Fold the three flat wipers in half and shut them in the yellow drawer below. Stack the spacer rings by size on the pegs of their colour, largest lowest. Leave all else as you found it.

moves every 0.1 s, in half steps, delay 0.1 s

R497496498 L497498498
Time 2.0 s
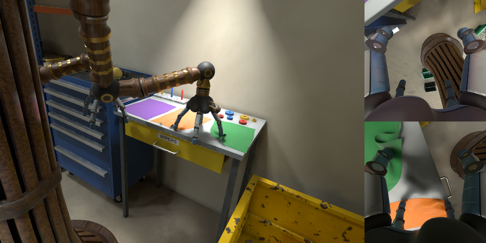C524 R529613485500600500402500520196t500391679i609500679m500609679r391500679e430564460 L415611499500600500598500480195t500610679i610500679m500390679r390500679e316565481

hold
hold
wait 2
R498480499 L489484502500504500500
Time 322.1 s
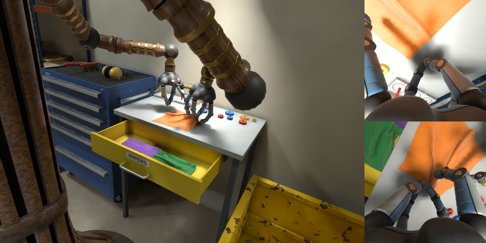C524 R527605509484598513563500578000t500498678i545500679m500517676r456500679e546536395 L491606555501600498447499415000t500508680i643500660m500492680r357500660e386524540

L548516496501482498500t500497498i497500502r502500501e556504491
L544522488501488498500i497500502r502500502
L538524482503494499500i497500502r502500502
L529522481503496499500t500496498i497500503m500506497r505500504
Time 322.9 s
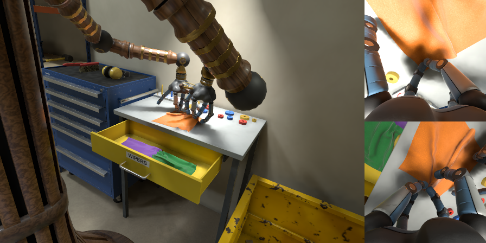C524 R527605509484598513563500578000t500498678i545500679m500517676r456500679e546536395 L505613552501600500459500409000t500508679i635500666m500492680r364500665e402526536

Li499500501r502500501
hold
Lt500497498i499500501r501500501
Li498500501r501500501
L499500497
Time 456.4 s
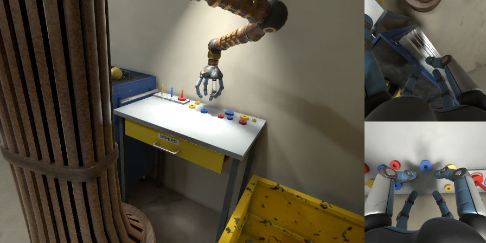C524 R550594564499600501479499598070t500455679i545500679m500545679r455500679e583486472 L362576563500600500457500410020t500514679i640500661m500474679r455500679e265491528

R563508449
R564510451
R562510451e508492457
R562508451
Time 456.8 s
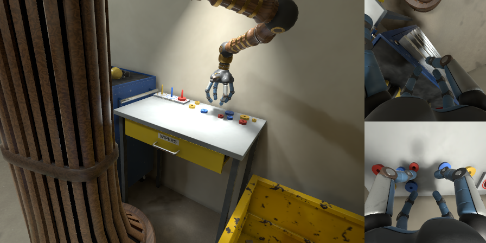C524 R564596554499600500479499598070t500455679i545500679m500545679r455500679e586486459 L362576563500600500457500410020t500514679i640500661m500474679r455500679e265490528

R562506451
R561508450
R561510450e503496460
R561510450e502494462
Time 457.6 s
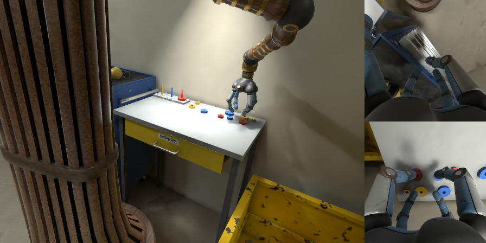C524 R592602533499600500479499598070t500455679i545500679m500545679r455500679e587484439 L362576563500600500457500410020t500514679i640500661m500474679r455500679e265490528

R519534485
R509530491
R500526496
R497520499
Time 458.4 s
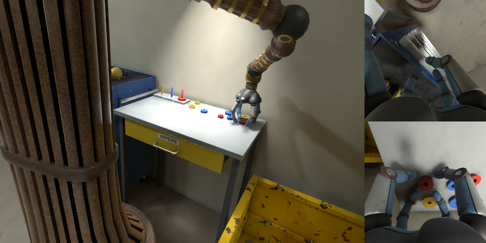C524 R597614529499600500479500598070t500455679i545500679m500545679r455500679e585492439 L362576563500600500457500410020t500514679i640500661m500474679r455500679e265491529

hold
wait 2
R496500500
hold
Rr500501500
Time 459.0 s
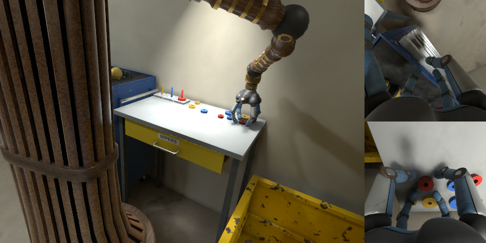C524 R597614530500600500479500598070t500455679i545500679m500545679r455499679e585492440 L362576563500600500457500410020t500514679i640500661m500474679r455500679e265491529

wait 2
R497498499t500505500i495500500m500496500r505501500
hold
Rt500505500i495500500m500496500r505500500
Rt500505500i495500500m500496500r505500500
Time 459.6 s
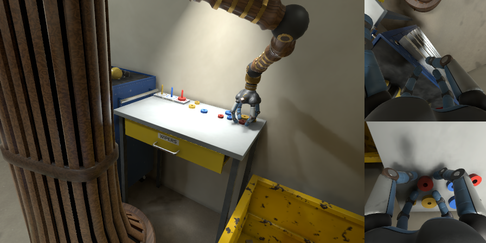C524 R597614530500600500479500598063t500459679i541500679m500542679r459500679e585492440 L362576563500600500457500410020t500514679i640500661m500474679r455500679e265491529

Rt500505500i495500500m500496500r505500500
Rt500505500i495500500m500496500r505500500
Rt500505500i495500500m500496500r505500500
Rt500505500i495500500m500496500r505500500
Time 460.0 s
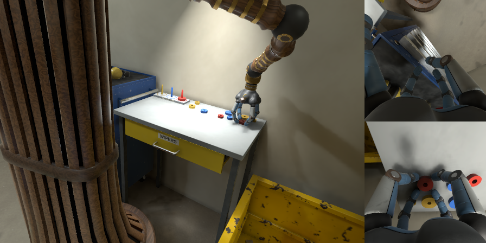C524 R597614530499600500479500598053t500465679i535500679m500537679r464500679e585492440 L362576563500600500457500410020t500514679i640500661m500474679r455500679e265491529

Rt500506500i494500500m500496500r505500500
Rt500506500i494500500m500496500r505500500
Rt500501499i500500499m500496500r505500500
Rm500496500r505500500
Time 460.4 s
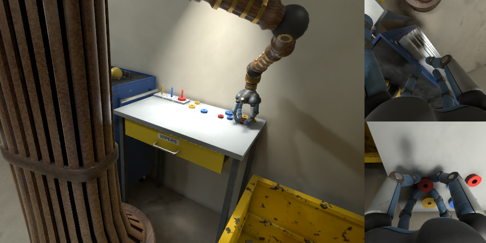C524 R597614530499600500479500598042t500471680i530500680m500533679r469500679e585492440 L362576563500600500457500410020t500514679i640500661m500474679r455500679e265491529

Rm500495500r500500499
Rt500501500i498500500m500499500r502500499
Rt500505498i492500497m500494497r508500496
R498498497t500509496i487500494m500489494r514500494
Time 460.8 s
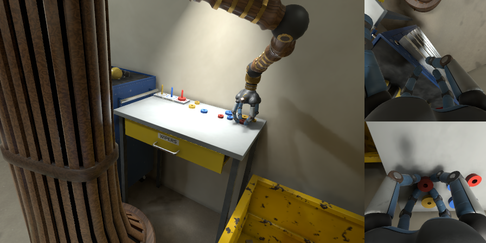C524 R597614530499600500479500598041t500470679i531500679m500530679r471500679e585492440 L362576563500600500457500410020t500514679i640500661m500474679r455500679e265491529

Rt500510495i485500493m500486493r516500493
Ri486500494
Rt500509496m500488494
hold
Rr514501493
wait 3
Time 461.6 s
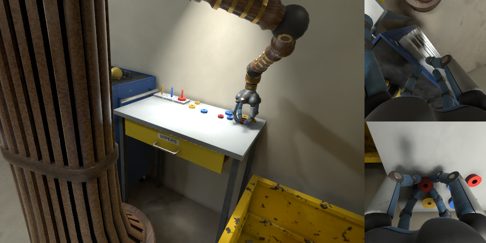C524 R597614530499600500479500598038t500472678i529500678m500529678r472500678e585492439 L362576563500600500457500410020t500514679i640500661m500474679r455500679e265491529

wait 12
R497494499
R497488499
R499482498
R499478498t500509496m499488495
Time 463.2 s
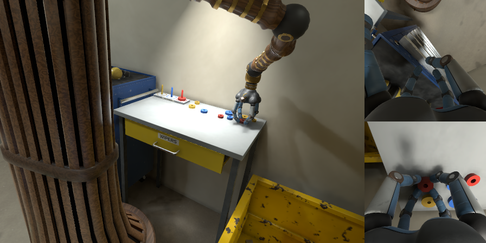C524 R597613530499600500479500598038t500472678i530500678m501529678r473500678e585491439 L362576563500600500457500410020t500514679i640500661m500474679r455500679e265491529

R499472498
R497468499
R494466501500498500500
R488464507
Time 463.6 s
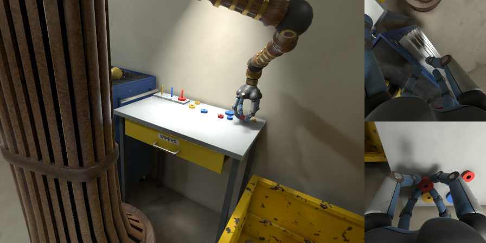C524 R596607530500600500479500598038t500472678i529501678m500529678r472500678e586488438 L362576563500600500457500410020t500514679i640500661m500474679r455500679e265491529

R475464516e506476519
R463464528499500498500e506478531
R451474539e503490537
R442484544
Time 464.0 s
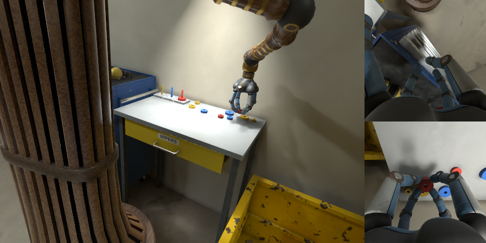C524 R590600535500600500478500598038t500472678i529501678m500529678r472500678e587483440 L362576563500600500457500410020t500514679i640500661m500474679r455500679e265491529

R441486547
R441486547
R441488547e497502552
R441490547e495500558
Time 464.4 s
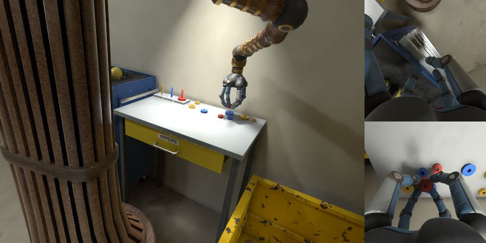C524 R578597545500600500478500598038t500472678i529501678m500529678r472500678e587484449 L362576563500600500457500410020t500514679i640500661m500474679r455500679e265490529

R441488547
R441488547
R441488547
R441488547e488504557
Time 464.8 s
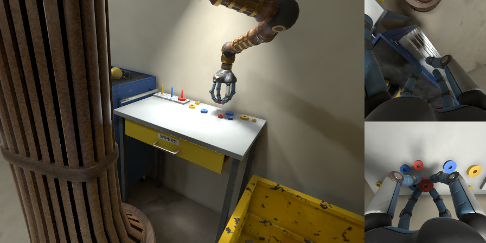C524 R565595556500600500478500598038t500472678i529501678m500529678r472500678e586484460 L362576563500600500457500410020t500514679i640500661m500474679r455500679e265490529

R441488547e487504558
R441488547e485504559
R441488547e483504560
R441488547e480504559
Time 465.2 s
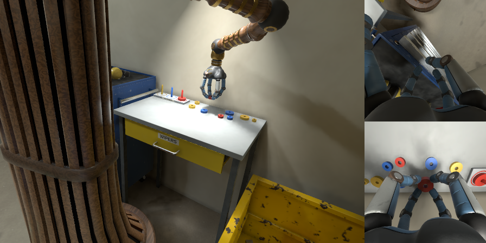C524 R554593565500600500478500598038t500472678i529501678m500529678r472500678e583485472 L362576563500600500457500410020t500514679i640500661m500474679r455500679e265491528

R443488546e478508558
R443488546e476506559
R443488546e474504560
R441488547i486500494m500488495r515502493e472502561
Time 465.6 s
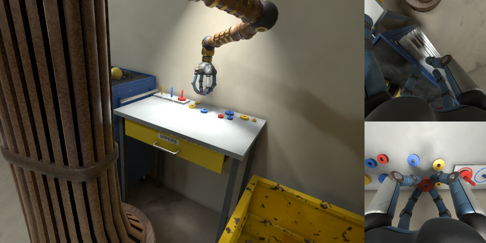C524 R540591577500600500478500598038t500472678i529501678m500529678r472500678e579486485 L362576563500600500457500410020t500514679i640500661m500474679r455500679e265490528

R441490547
R443490546
R441494542
R438500541e461508558
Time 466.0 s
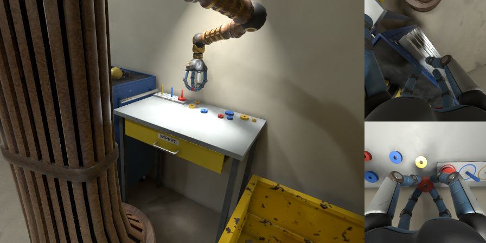C524 R527589588500600499478501598038t500472678i530501678m501530678r473501678e572487498 L362576563500600500457500410020t500514679i640500661m500474679r455500679e265491528

R438502541e458506560
R442504539e458508556
R450504530
R465502520
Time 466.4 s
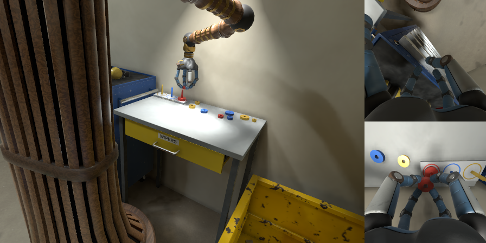C524 R513590597500600499478501598038t500472678i530501678m501530678r473501678e564488510 L362576563500600500457500410020t500514679i640500661m500474679r455500679e265490528

R484500509
hold
R501498497i485501493r515500493
hold
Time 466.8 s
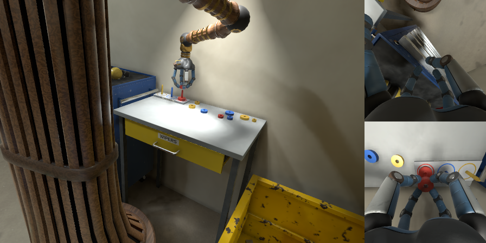C524 R510590599501600500478500598038t500472678i530501678m501530678r473501678e561489513 L362576563500600500457500410020t500514679i640500661m500474679r455500679e265490528

hold
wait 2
R503498496
hold
hold
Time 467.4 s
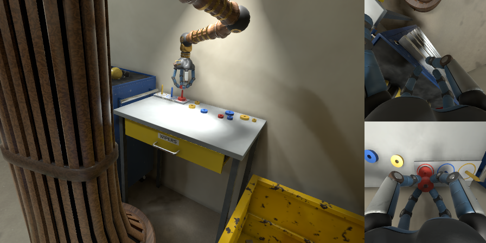C524 R510590600500600500478500598038t500472678i529501678m500530678r473500678e561489513 L362576563500600500457500410020t500514679i640500661m500474679r455500679e265490528

hold
R502500499
R503504498
R503508496
R502510495501500502500
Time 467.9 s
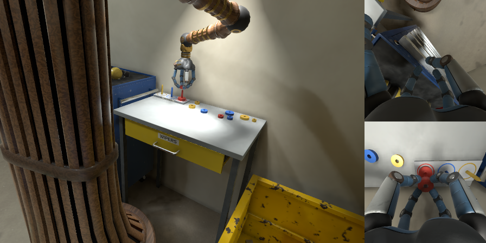C524 R510591600500600500478500598038t500472678i529501678m500530678r473500678e561490513 L362576563500600500457500410020t500514679i640500661m500474679r455500679e265490528

R501510497
R501510497
R501510497
R501510497i485500493r515502493
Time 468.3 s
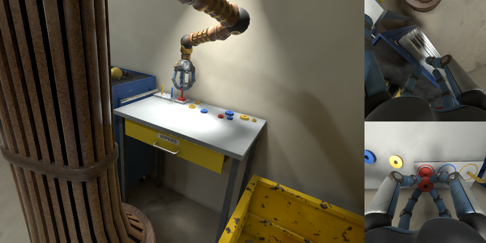C524 R510594599500600500478500598038t500472678i529501678m500530678r473500678e561491513 L362576563500600500457500410020t500514679i640500661m500474679r455500679e265490528

R501510497
R503510496
R503508496
R501510497
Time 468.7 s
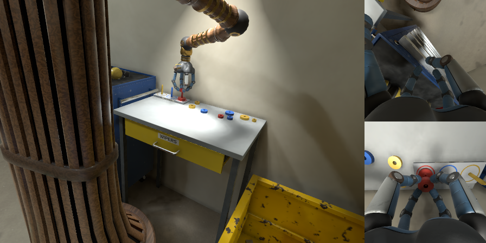C524 R510596599500600500478500598038t500473678i530501678m501530678r473501678e560493513 L362576563500600500457500410020t500514679i640500661m500474679r455500679e265490528

R501510497
R501510497e493502508
R502510499
R502508499
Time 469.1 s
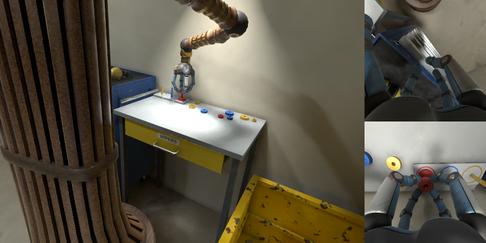C524 R510599599500600500478500598038t500473678i530501678m501530678r473501678e559494513 L362576563500600500457500410020t500514679i640500661m500474679r455500679e265491528

R503508496
R503510496
R501510497
R501510497
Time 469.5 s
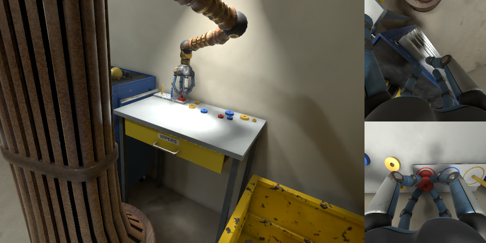C524 R510601599500600500478500598038t500473678i530501678m501530678r473501678e559495513 L362576563500600500457500410020t500514679i640500661m500474679r455500679e265491528

R501510497
R501510497
R501510497
R501510497
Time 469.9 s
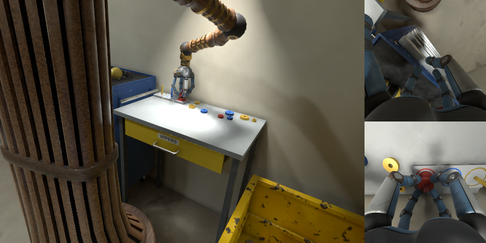C524 R510604599500600500478500598038t500473678i530501678m501530678r473501678e558497513 L362576563500600500457500410020t500514679i640500661m500474679r455500679e265491528

R501510497
R501510497
R503506496
hold
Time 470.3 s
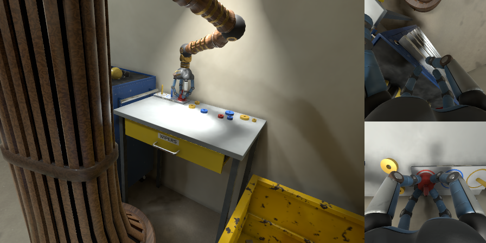C524 R510606599500600500478500598038t500473678i530501678m501530678r473501678e557498513 L362576563500600500457500410020t500514679i640500661m500474679r455500679e265491528

R502498499
hold
hold
R501500497t500504498i492500497m500493497r507500497
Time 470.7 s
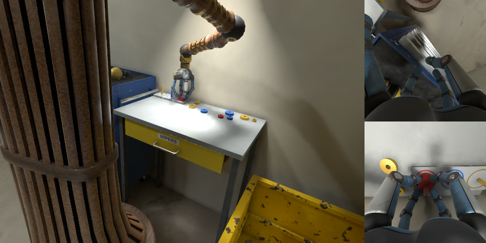C524 R510607599500600500478500598038t500473678i530501678m501530678r473501678e557499513 L362576563500600500457500410020t500514679i640500661m500474679r455500679e265491528

Rt500501500i499500500m500499500r501500500
Rt500499500i501500500m500501500r499500500
Rt500498500i502500500m500501500r499500500
Rt500498499i502500499m500502499r498500499
Rt500497500i502500500m500503500r498500500
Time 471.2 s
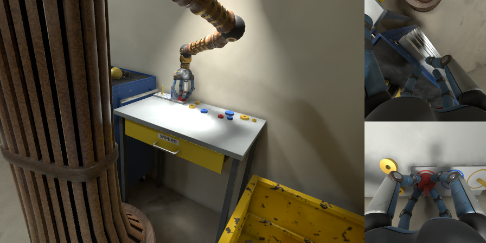C524 R510607599500600500478500598041t500471678i532501679m501532679r471501679e557499513 L362576563500600500457500410020t500514679i640500661m500474679r455500679e265491528

Rt500493500i507500500m500507500r492500500
Rt500493501i506499500r492499500
Rt500495501i504499500
hold
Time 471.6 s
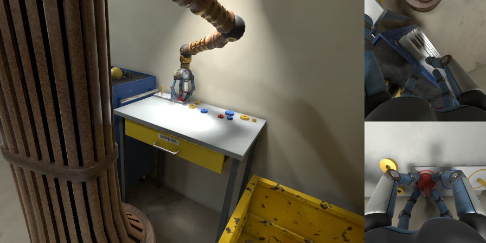C524 R510607599500600500478500598054t500464678i537501678m501537679r465501678e557499513 L362576563500600500457500410020t500514679i640500661m500474679r455500679e265491528

Rt500501500i498499500m499498500r501500500
R501492497t500502499i497500499m499496499r503500499
R501482497t500501500i499500500m500498500r501500500
R503474496t500502500i498500500m500497499r502500500e503482505
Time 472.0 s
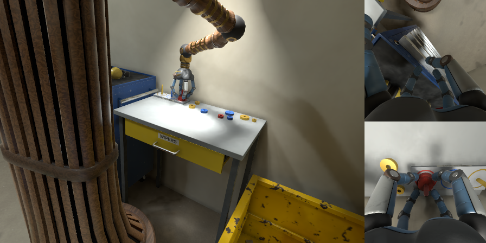C524 R510606599500600500478500598053t500464678i536500678m500536678r464500678e557498513 L362576563500600500457500410020t500514679i640500661m500474679r455500679e265491528

R503468496t500505498i494500498m500493497r507500498
R501464497t500501500i500500501m500499500r501500500
R503462496t500498501m500503501r498500501
R511454487m500504502
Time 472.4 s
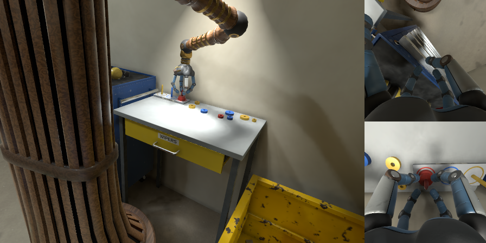C524 R511599599500600500478500598047t500466678i534500678m500533677r467500677e559494513 L362576563500600500457500410020t500514679i640500661m500474679r455500679e265490528

R518452471
R531464453499500498500e533474468
R540480441e537480456
R545494438498498501500e539490446
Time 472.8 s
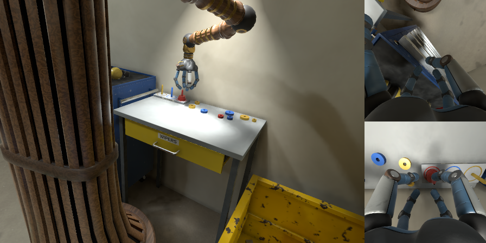C524 R516590592501600501478500598052t500464679i536500679m500536679r464500679e565489507 L362576563500600500457500410020t500514679i640500661m500474679r455500679e265490528

R552500441498496501500e534496446
R557506443498494501500e532496446
R558512444498492501500e529498445
R560514448500492500500e527496446
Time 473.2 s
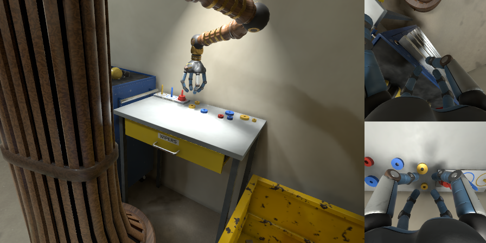C524 R527591579500600500474500597052t500464679i536500679m500536679r464500679e574487494 L362576563500600500457500410020t500514679i640500661m500474679r455500679e265490528

R559514449500492500500
R559512446500492500500
R559512446500492500500
R560512448500492500500
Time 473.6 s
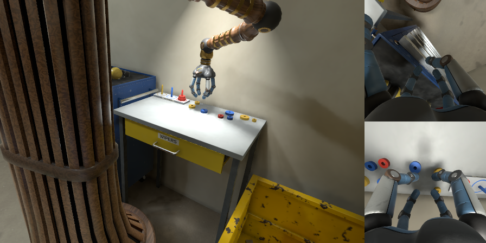C524 R540594568500600501468499595053t500464679i536500679m500536679r464500679e580486481 L362576563500600500457500410020t500514679i640500661m500474679r455500679e265491528

R559514449498492501500e515492453
R558514447497492499500e514488455
R558512447499492498500e513494449
R559512446500492500500e512494448
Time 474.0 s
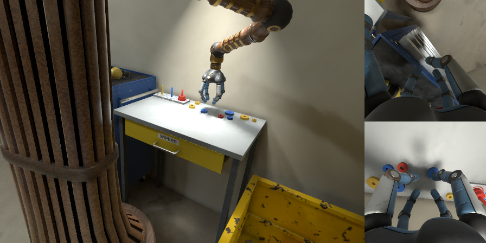C524 R553598557500600500462500593053t500464679i536500679m500536679r464500679e584485468 L362576563500600500457500410020t500514679i640500661m500474679r455500679e265490528

R559514449500492500500
R551524456500494500500
R540536464500496500500
R526538476
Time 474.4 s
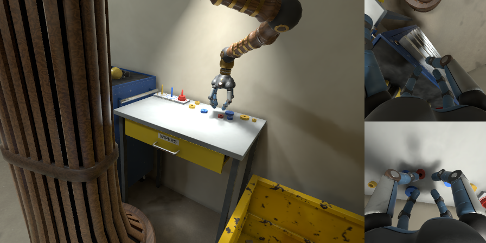C524 R565602547500600500457500590053t500464679i536500679m500536679r464500679e586484456 L362576563500600500457500410020t500514679i640500661m500474679r455500679e265491528

R514534488
R504530495
R499526498
R499522498e496510514
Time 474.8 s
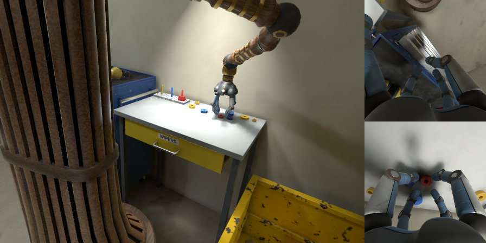C524 R568610545500600500457500590053t500464679i536500679m500536679r464500679e585489454 L362576563500600500457500410020t500514679i640500661m500474679r455500679e265491528

R501516497
R499510498
R499508498
R499504498
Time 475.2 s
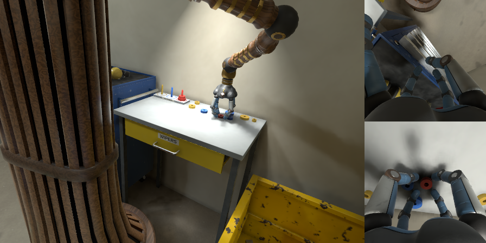C524 R568614545500600500457500590053t500464679i536500679m500536679r464500679e585491455 L362576563500600500457500410020t500514679i640500661m500474679r455500679e265491528

hold
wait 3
R497498499
hold
hold
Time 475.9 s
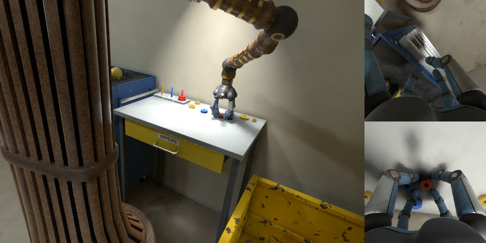C524 R568614545500600500457500590053t500464679i536500679m500536679r464500679e585491456 L362576563500600500457500410020t500514679i640500661m500474679r455500679e265491528

hold
Rt500505500i495500500m500495500r504500500
hold
Rt500505500i495500500m500495500r505500500
Rt500505500i494500500m500495500r505500500
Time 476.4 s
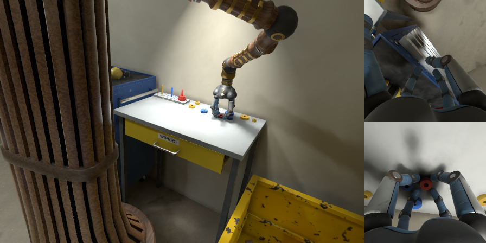C524 R568614545500600500457500590044t500468679i532500679m500532679r467500679e585491456 L362576563500600500457500410020t500514679i640500661m500474679r455500679e265491528

Rt500505500i495500500m500495500r505500500
Rt500505500i494500500m500495500r505500500
Rt500505500i494500500m500495500r505500500
Rt500505500i494500500m500495500r505500500
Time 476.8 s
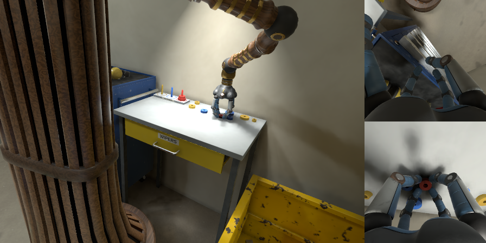C524 R568614545500600500457500590033t500474679i526500679m500527679r473500679e585491456 L362576563500600500457500410020t500514679i640500661m500474679r455500679e265491528

Rt500501500i496500499m500499500r505500500
Rt500502499i495500498m500496499r503500499
Rt500506497i490500495m500491496r508500496
Rt500510495i485500492m500485492r513500493
Rt500511494i483500491m500484491r515500492
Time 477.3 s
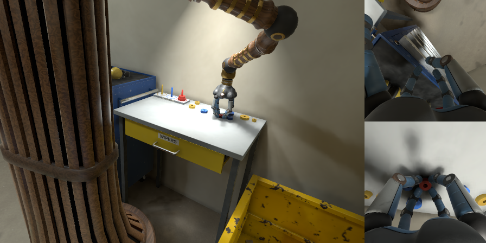C524 R568614545500600500457500590030t500476679i524500680m500525680r475500679e585491456 L362576563500600500457500410020t500514679i640500661m500474679r455500679e265491528

Rm500485492
Rr514500493
hold
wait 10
R499494498
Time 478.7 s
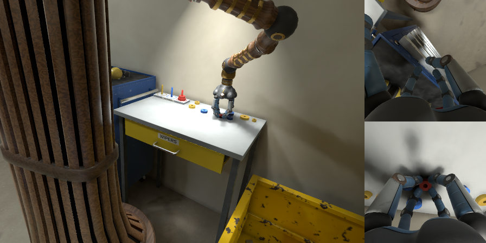C524 R568614545500600500457500590028t500477679i524500679m500524679r476500679e585491456 L362576563500600500457500410020t500514679i640500661m500474679r455500679e265491528

R499490498
R499484498
R498478497
R499472498
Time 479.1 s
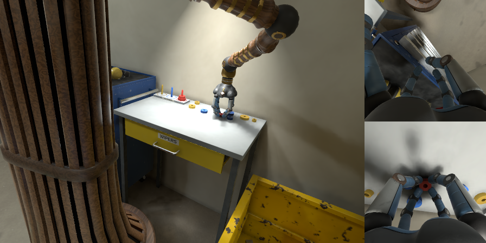C524 R568612545500600500457500590028t500477679i524500679m500524679r476500679e585491455 L362576563500600500457500410020t500514679i640500661m500474679r455500679e265491528

R499468498
R497464499
R495460503i484501492r514499493
R486454512e503476514
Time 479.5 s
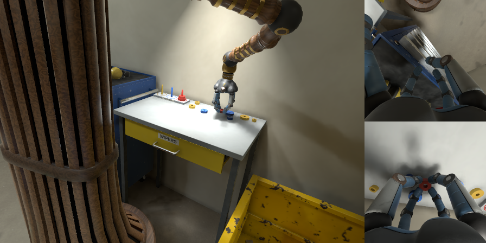C524 R568605545500600500457500590028t500477679i524500679m500524679r476500679e586487454 L362576563500600500457500410020t500514679i640500661m500474679r455500679e265491528

R472452525500502500500e502474529
R458464540500506500500e497486548
R450478551500508500500
R444484556500508500500
